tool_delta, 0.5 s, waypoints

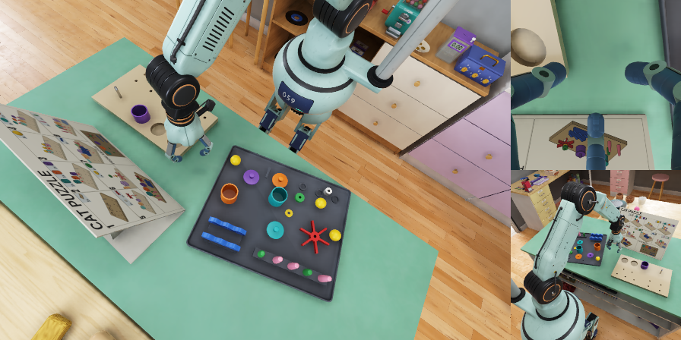R -105 587 324, 0 100 0, 35 0 -94, 59, tips 0 -38 147, 33 19 147, -33 19 147. Base. Camera 688, 13 90 42, 99 -14 0

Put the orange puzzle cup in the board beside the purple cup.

R578641523499500501501t500500500i500500500m500500500
